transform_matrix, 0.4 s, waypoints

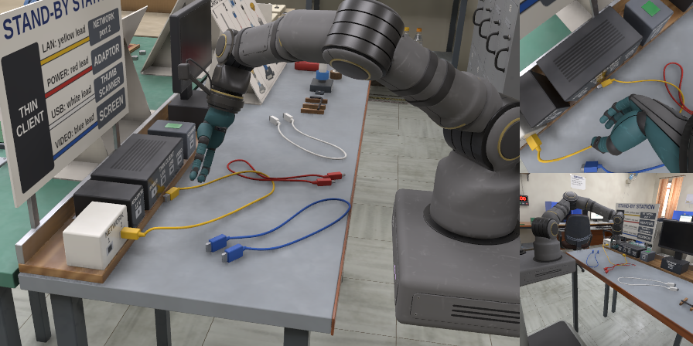R 517 -28 91, 12 81 -58, 19 -59 -79, 24, tips 12 21 105, 18 58 105, 3 58 105. Base. Camera 253 924 552, 14 -89 -43, -99 -17 2
matrix: 0.975 0.189 0.119 0.517 0.015 -0.588 0.809 -0.028 0.223 -0.786 -0.576 0.091; gripper: 0.024; thumb: 0.012 0.021 0.105; index: 0.018 0.058 0.105; middle: 0.003 0.058 0.105
base: 0.000 0.000 0.000

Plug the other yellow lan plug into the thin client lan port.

matrix: 0.889 0.458 0.024 0.512 0.382 -0.768 0.514 -0.118 0.254 -0.447 -0.858 0.087; gripper: 0.025
